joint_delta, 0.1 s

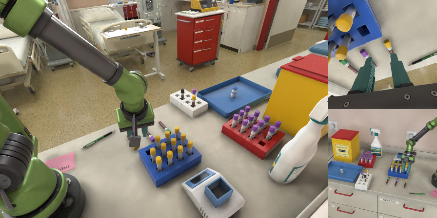R joints 11 6 8 135 16 48 -115, 283 53 91, 4 33 -94, -97 22 4, 32. Camera 184 -331 477, 37 70 -61, 86 -50 -5

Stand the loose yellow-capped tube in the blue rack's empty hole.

R510533518520553465381500
